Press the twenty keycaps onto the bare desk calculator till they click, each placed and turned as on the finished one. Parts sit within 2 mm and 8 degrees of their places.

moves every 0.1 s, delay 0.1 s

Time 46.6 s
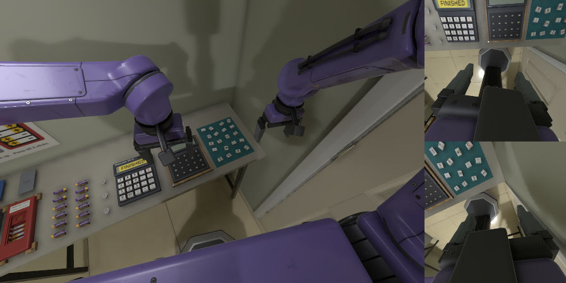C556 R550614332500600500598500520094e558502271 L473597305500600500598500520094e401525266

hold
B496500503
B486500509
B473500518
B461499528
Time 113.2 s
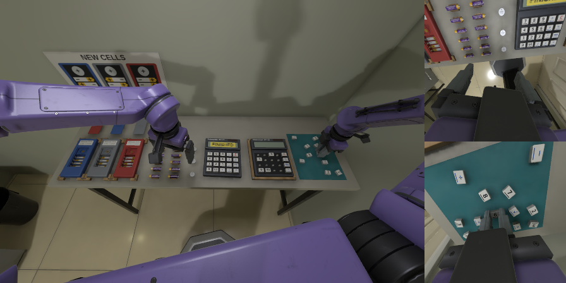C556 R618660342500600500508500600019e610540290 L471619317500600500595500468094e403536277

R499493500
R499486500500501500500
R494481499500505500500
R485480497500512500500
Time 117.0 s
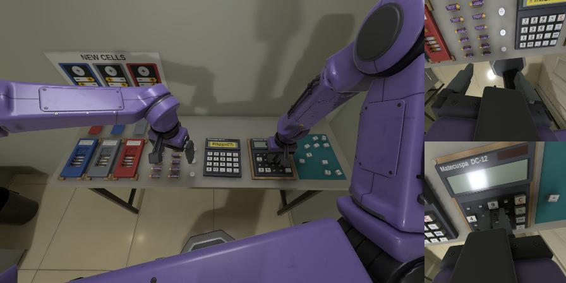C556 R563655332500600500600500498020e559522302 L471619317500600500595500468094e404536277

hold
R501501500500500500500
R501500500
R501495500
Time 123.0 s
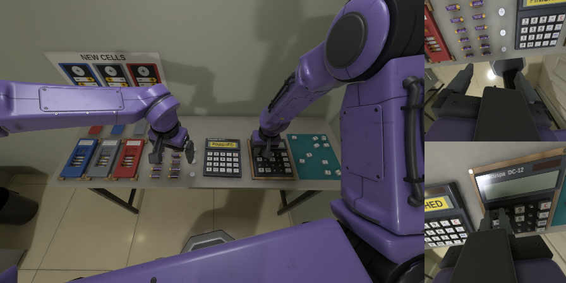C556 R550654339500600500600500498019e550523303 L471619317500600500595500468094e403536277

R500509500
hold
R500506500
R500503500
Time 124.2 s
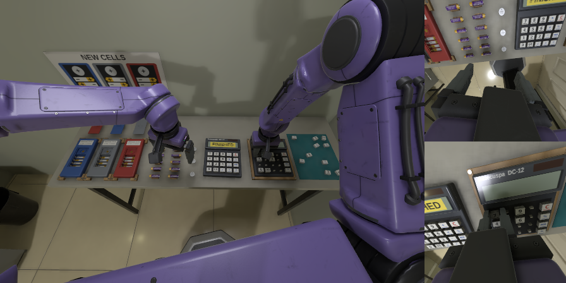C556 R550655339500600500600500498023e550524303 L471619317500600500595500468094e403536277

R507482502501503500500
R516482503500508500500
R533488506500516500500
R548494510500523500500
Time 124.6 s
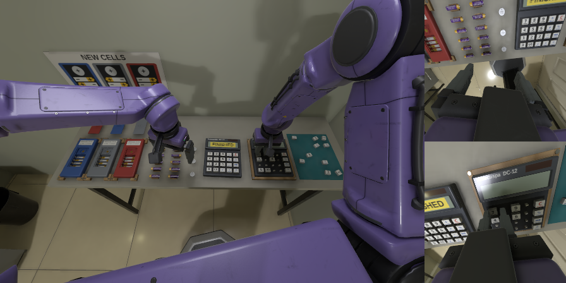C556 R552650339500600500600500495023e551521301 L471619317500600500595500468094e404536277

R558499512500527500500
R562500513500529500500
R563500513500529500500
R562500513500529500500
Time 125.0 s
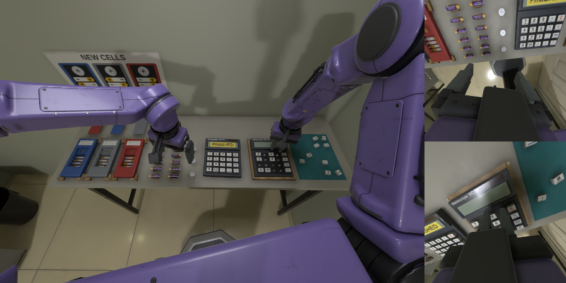C556 R570649343500600500594500466023e560522302 L471619317500600500595500468094e403536277

R562500512500529499500
R562500512500529499500
R562500513500529499500
R562502512500529500500
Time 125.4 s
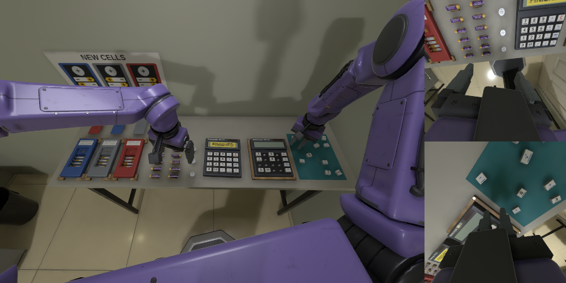C556 R592649347500600500576500435023e569526304 L471619317500600500595500468094e403536277

R558511512500527500500
R552521510500525499500
R540524508500519499500
R527521505501513499500
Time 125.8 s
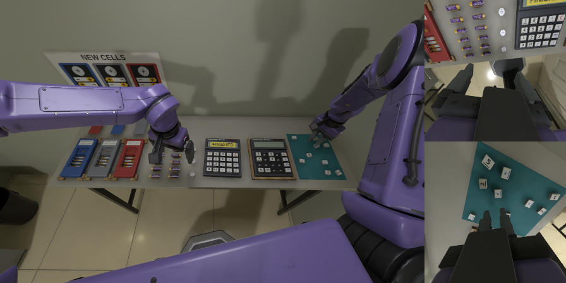C556 R612652351499600499550500414023e578534308 L471619317500600500595500468094e403536277

R513515503
R504511501
R500507501
R500505500
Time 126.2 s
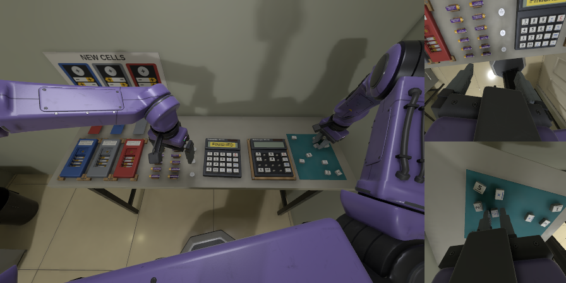C556 R619658353500600500540500408023e582541310 L471619317500600500595500468094e403536277

hold
hold
hold
hold
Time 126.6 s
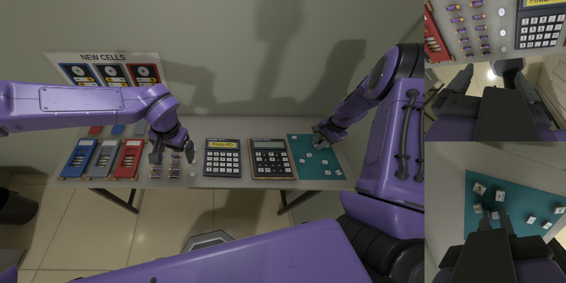C556 R619660353500600500540500408023e583542311 L471619317500600500595500468094e403536277

hold
R500500500500500500477
hold
hold
hold
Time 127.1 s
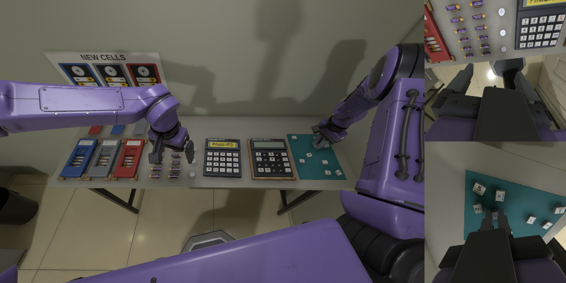C556 R619660353500600500540500408015e583542311 L471619317500600500595500468094e403536277

R499496500
R499489500
R497483498500501500500
R492481494500502500500
R480480489500504500500
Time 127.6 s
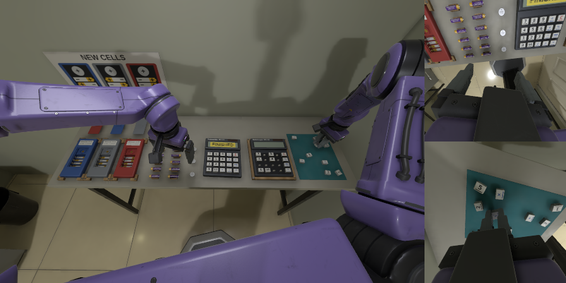C556 R619657352500600500540500408015e582539310 L471619317500600500595500468094e403536277

R467479481499507500500
R456481475499510500500
R451487471499511500500
R449494470500511500500
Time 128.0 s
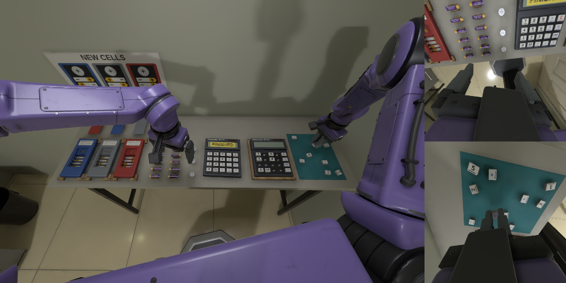C556 R609650347500600500533500406015e574530306 L471619317500600500595500468094e403536277

R450499470500511501500
R450500470500511501500e468484489
R450500470499511501500e467486489
R450500470499511500500e468487487
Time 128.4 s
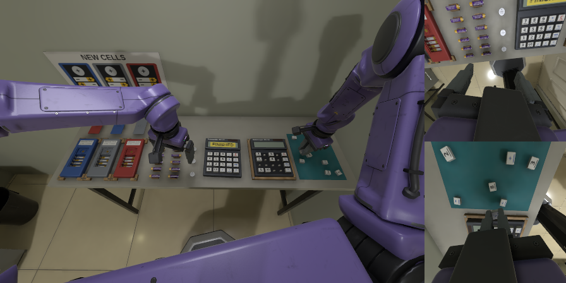C556 R592648337500600501520501402015e564522302 L471619317500600500595500468094e403536277

R450500470499511500500e471488486
R452500471500510500500e473489485
R456500473500509500500
R463503478500508501500
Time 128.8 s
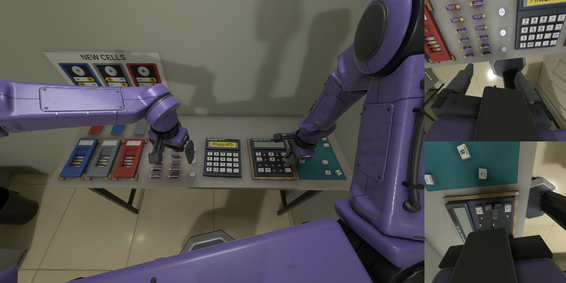C556 R574649327501600500507500400015e553518297 L471619317500600500595500468094e404536277

R473507484499506501500
R484509491
R493508496
R498506499500501500500
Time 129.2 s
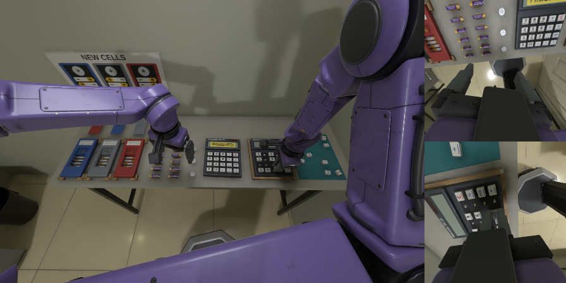C556 R564650321500600500499500400015e548517296 L471619317500600500595500468094e404536277

hold
hold
hold
hold
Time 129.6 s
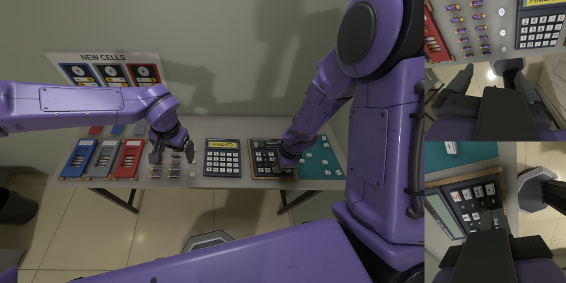C556 R563652320500600500498500400015e548518297 L471619317500600500595500468094e403536277

R500500500
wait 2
R500502500
R500505500
R500507500
R500508500
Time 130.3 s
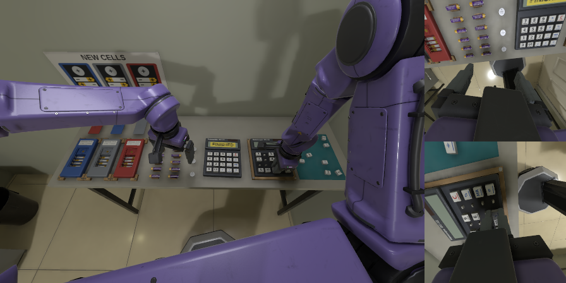C556 R563653321500600500498500400015e548518297 L471619317500600500595500468094e404536277

R500510500
R500511500
hold
hold
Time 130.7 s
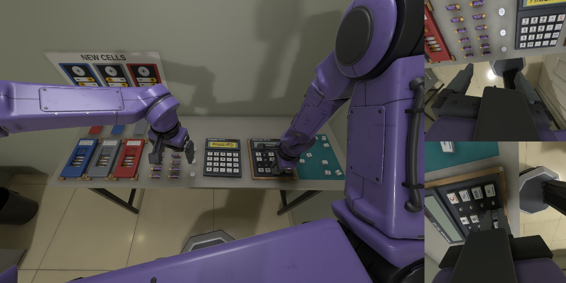C556 R563655321500600500498500400015e550520300 L471619318500600500595500468094e404536277

R501505500
R500502500
hold
hold
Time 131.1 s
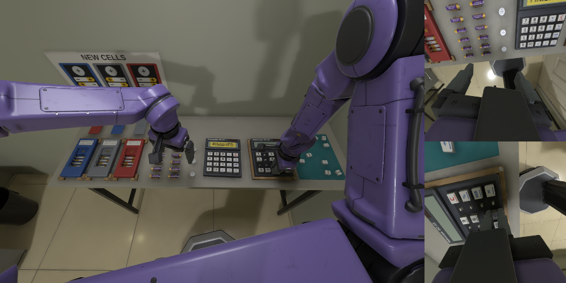C556 R563655321500600500498500400015e550520299 L471619317500600500595500468094e404536277

hold
R500502500500500500510
R500502500500500500508
R500501500
hold
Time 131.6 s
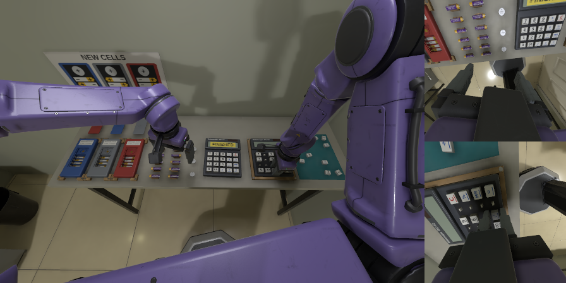C556 R563655320500600500498500400023e550520300 L471619317500600500595500468094e403536277

R500498499
R500493500
R501488500
R507483503500501500500
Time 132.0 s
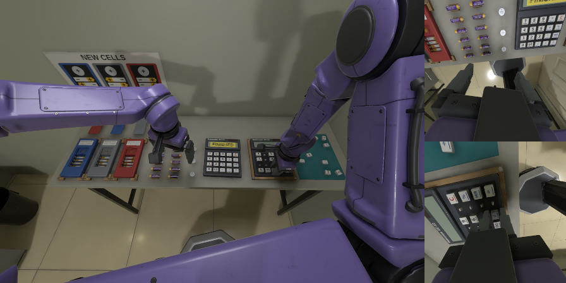C556 R563655320500600500498500400023e550520299 L471619317500600500595500468094e403536277

R515483505500502500500
R530488511500505500500
R543494516500507500500
R552499520500508500500
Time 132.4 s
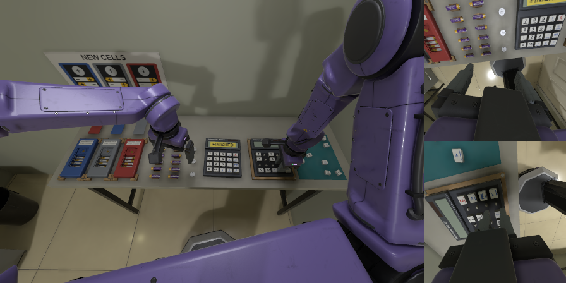C556 R568649322500600500496500400023e550517296 L471619317500600500595500468094e404536277

R555502521500509500500
R553512520500509500500
R547521518500508500500
R536524513500506499500
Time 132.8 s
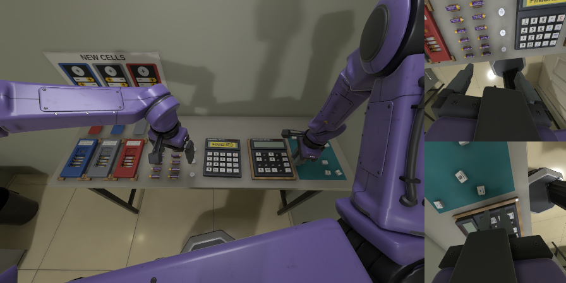C556 R586650329500600500485500401023e559521301 L471619317500600500595500468094e403536277

R524521509
R513515505500502499500
R505510502
R501507500
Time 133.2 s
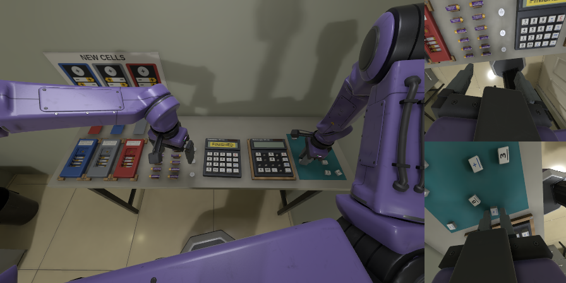C556 R596658333500600500480500402023e566528307 L471619317500600500595500468094e403536277

R500504500
R500503500
hold
hold
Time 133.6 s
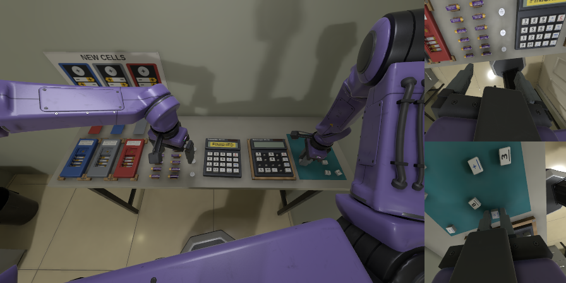C556 R596660333500600500480500402023e567530308 L471619317500600500595500468094e403536277

hold
hold
R500500500500500500477
hold
hold
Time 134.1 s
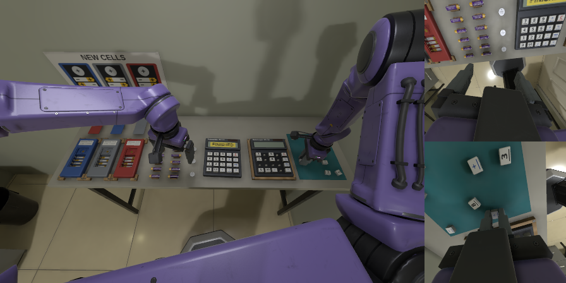C556 R596660333500600500480500402015e568530308 L471619317500600500595500468094e403536277

hold
R499496500
R499489500
R496483501500499500500
R490480502500498500500
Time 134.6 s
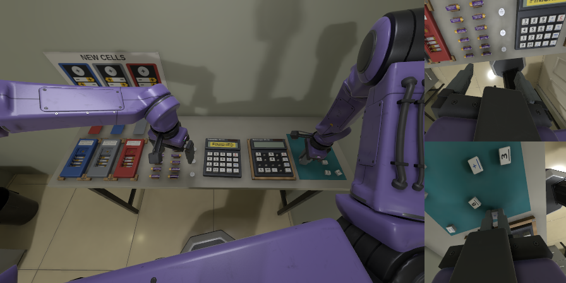C556 R596659333500600500480500402015e567529307 L471619317500600500595500468094e403536277

R476479504500495500500
R458478508500491500500
R447482510500489500500
R445489510500489501500
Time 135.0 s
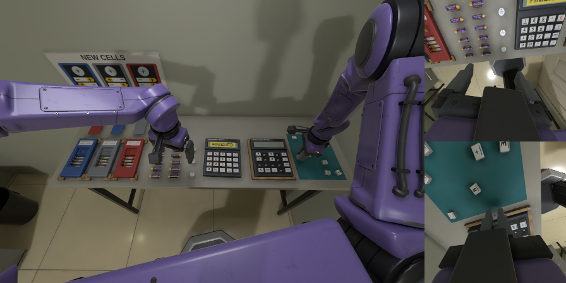C556 R589651335500600500485500401015e559524304 L471619317500600500595500468094e403536277

R453498508500491501500
R466506506500493501500
R480510504
R491509503
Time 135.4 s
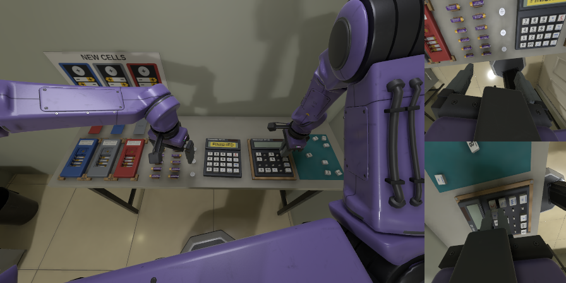C556 R573649338500600500496500400015e549522301 L471619317500600500595500468094e404536277

R497505501500499500500
R499502500
hold
hold
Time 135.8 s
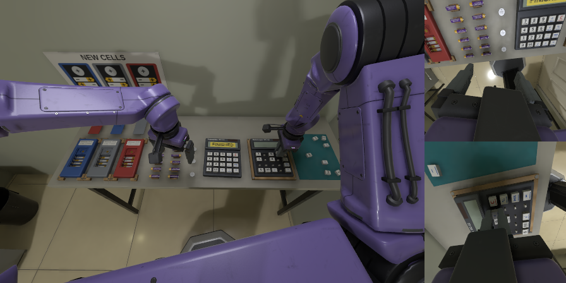C556 R570652338500600500498500400015e548524303 L471619317500600500595500468094e403536277

hold
hold
R500503500
R500506500
R500508500
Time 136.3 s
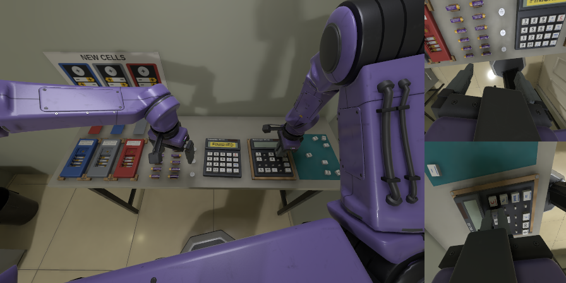C556 R570652338500600500499500400015e548524303 L471619317500600500595500468094e403536277

R500508500
R500509500
R500511500
hold
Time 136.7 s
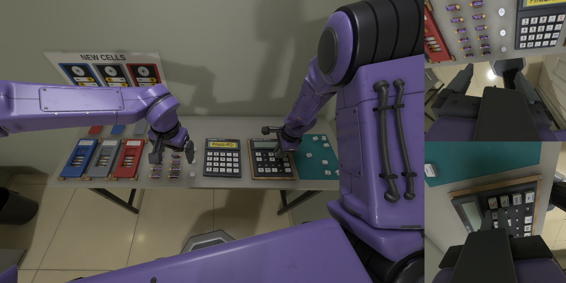C556 R570655338500600500499500400015e549526305 L471619317500600500595500468094e403536277

hold
R501505500
R501502500e498501500
Re498501500
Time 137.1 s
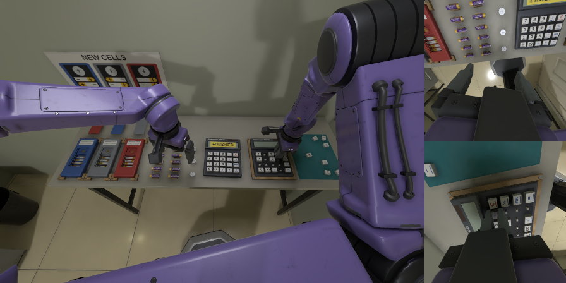C556 R570655339500600500499500400015e549526305 L471619318500600500595500468094e404536277

hold
hold
R500502500500500500510
R500502500500500500508
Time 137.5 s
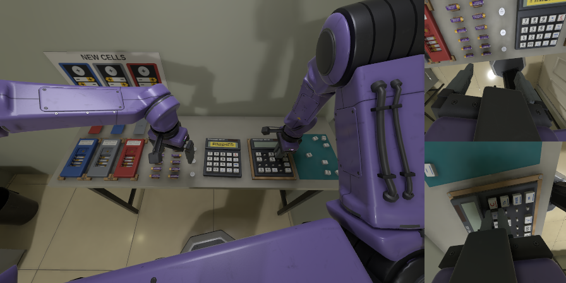C556 R570655339500600500499500400015e549526305 L471619317500600500595500468094e404536277

hold
hold
R500498499
R500493499
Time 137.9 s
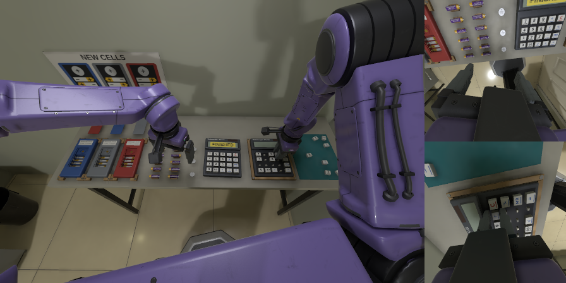C556 R570655338500600500499500400023e549526305 L471619317500600500595500468094e403535277

R502487500
R508483502
R517483504500499500500
R533488509500498500500
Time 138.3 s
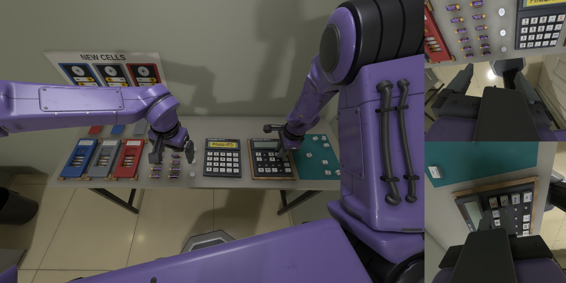C556 R571651339500600500499500400023e548524303 L471619317500600500595500468094e404536277

R549494513500497500500
R560499515500497500500
R564501515500496500500
R565501515500496500500
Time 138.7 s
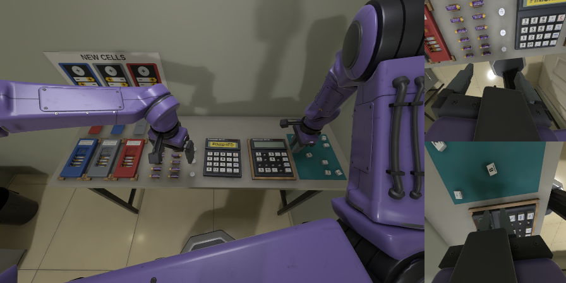C556 R588649343500600500502500400023e557525304 L471619317500600500595500468094e403536277

R564500515500496500500
R564499515500496500500
R564502515500496499500e535523508
R560511515500497499500e534530510
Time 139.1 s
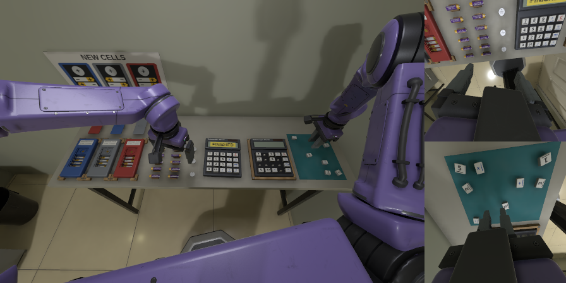C556 R610649348499600500507500400023e571530308 L471619317500600500595500468094e403536277

R553521513500497499500e533535510
R540523510e528532508
R527521507e520526505
R514515504501499500500e511517503
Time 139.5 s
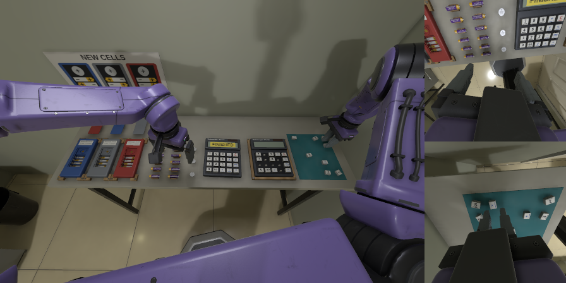C556 R628655352499600499510499401023e583541310 L471619317500600500595500468094e403536277

R505511502
R500507501
R499505500
hold
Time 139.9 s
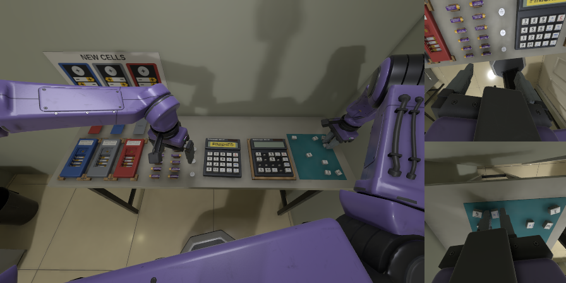C556 R630659353499600500511500401023e586546312 L471619317500600500595500468094e403535277

hold
hold
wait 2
R500500500500500500477
hold
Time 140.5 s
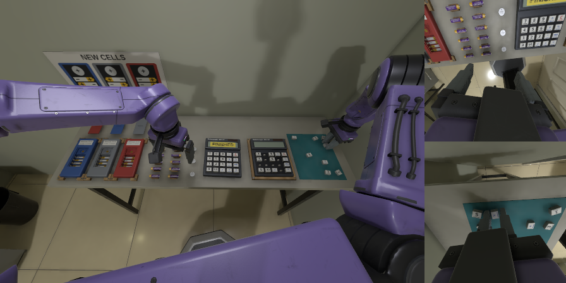C556 R630659353499600500511500401023e586546312 L471619317500600500595500468094e403535277

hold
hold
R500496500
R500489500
